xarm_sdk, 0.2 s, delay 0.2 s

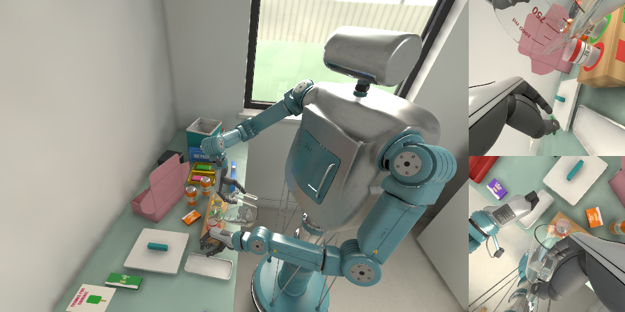R 359 -67 231, -72 48 -50, 54 -8 -84, 42, tips 15 18 125, 21 75 125, 4 76 124. L 511 45 102, 59 1 -80, -54 74 -39, 6, tips 15 -32 124, 16 -62 125, 6 -44 74. Base. Camera 568 497 837, -25 -78 -57, -96 28 4
right.set_servo_cartesian([359.1, -67.3, 230.8, -121.0, -11.6, 63.3])
right.set_gripper_position(372)
right.move_thumb(14.9, 18.4, 124.5)
right.move_index(20.8, 75.1, 124.8)
right.move_middle(4.0, 75.6, 124.4)
left.set_servo_cartesian([511.3, 44.6, 101.8, -154.0, 26.4, -131.5])
left.set_gripper_position(56)
left.move_thumb(15.3, -31.5, 124.5)
left.move_index(15.7, -62.0, 125.4)
left.move_middle(6.4, -43.6, 74.0)
base.move(0.0, 0.0, 0.0)

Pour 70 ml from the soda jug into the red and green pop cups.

right.set_servo_cartesian([366.9, -69.6, 233.2, -118.4, -10.4, 62.9])
right.set_gripper_position(240)
right.move_thumb(17.8, 48.5, 116.4)
right.move_index(20.6, 60.2, 121.8)
right.move_middle(4.0, 66.9, 122.2)
left.set_servo_cartesian([511.6, 44.5, 101.5, -154.0, 26.4, -131.5])
left.set_gripper_position(59)
left.move_thumb(15.4, -31.2, 124.5)
left.move_index(15.7, -62.2, 125.5)
left.move_middle(6.3, -43.0, 73.7)
base.move(0.1, -0.2, 0.0)
